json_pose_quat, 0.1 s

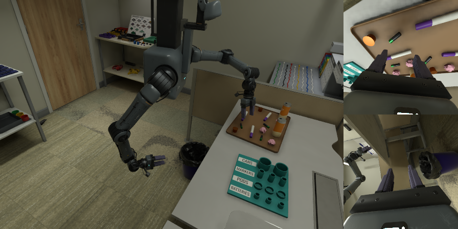R 32 -144 533, 78 62 -10, -8 -6 -100, 41. L 526 187 821, 19 -17 -97, 67 74 0, 70. Base. Camera 349 -1094 1581, -23 80 -56, 95 30 4
{"right": {"position": [0.032, -0.144, 0.533], "rotation": [0.605, -0.667, 0.323, -0.290], "gripper": 0.041}, "left": {"position": [0.526, 0.187, 0.821], "rotation": [0.122, 0.354, 0.926, -0.048], "gripper": 0.070}, "base": [0.000, 0.000, 0.000]}

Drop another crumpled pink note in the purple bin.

{"left": {"position": [0.576, 0.177, 0.823], "rotation": [0.123, 0.354, 0.926, -0.046]}}
